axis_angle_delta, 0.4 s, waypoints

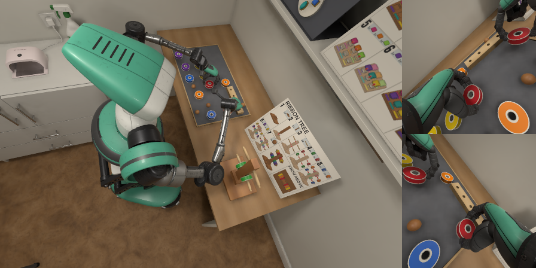R 545 78 860, -1 6 -100, 87 49 2, 47, tips 16 15 124, 24 76 125, 6 77 126, -10 40 62, -21 39 56. L 502 289 855, -1 -4 -100, -99 16 0, 47, tips 15 -14 124, 24 -77 125, 6 -76 125, -10 -40 62, -21 -39 56. Base. Camera 92 -413 1783, 24 37 -90, 94 -30 13

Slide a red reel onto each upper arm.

right position: -5.2 -7.7 3.7; rotation: 0.88 0.33 -0.33 13.9; gripper: 3.1; thumb: 0.1 1.3 -0.2; index: -0.1 -0.7 -0.1; middle: 0.0 -0.9 -0.2; ring: 0.0 0.0 -0.4; little: 0.0 0.1 -0.3
left position: -0.6 -6.7 3.2; rotation: -0.97 0.17 0.17 13.2; gripper: 3.2; thumb: 0.1 -1.3 -0.2; index: -0.1 0.6 -0.1; middle: 0.0 0.8 -0.2; ring: 0.0 0.0 -0.4; little: 0.0 0.0 -0.3
base: 0.0 0.0 0.0
